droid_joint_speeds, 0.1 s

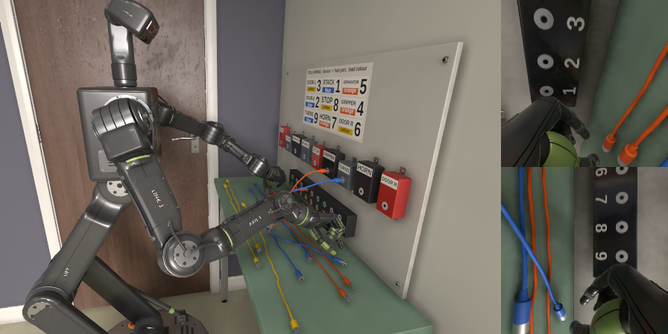R joints 21 26 -26 95 -2 -52 -15, 596 -274 45, 46 -54 -70, 81 58 9, 13, tips 15 28 125, 15 67 126, 7 44 74, -10 40 66, -21 39 59. L joints 65 28 -95 84 11 -89 56, 580 251 45, 8 71 -70, -100 1 -10, 12, tips 15 -28 124, 16 -65 126, 6 -43 74, -10 -40 66, -21 -39 59. Torso joints 445. Base. Camera 176 -890 497, 23 93 -29, 97 -24 2

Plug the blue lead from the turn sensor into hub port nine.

[0.00, -0.03, -0.01, -0.05, -0.03, 0.04, 0.01, 0.87, 0.000, 0.000, 0.000, 0.000, 0.000, 0.000, 0.000, 0.000, 0.000, 0.000, 0.000, 0.000, 0.000, 0.000, 0.000, 0.00, 0.00, 0.00, 0.00, 0.00, 0.00, 0.00, 0.88, 0.000, 0.000, 0.000, 0.000, 0.000, 0.000, 0.000, 0.000, 0.000, 0.000, 0.000, 0.000, 0.000, 0.000, 0.000, 0.000, 0.000, 0.000, 0.00]
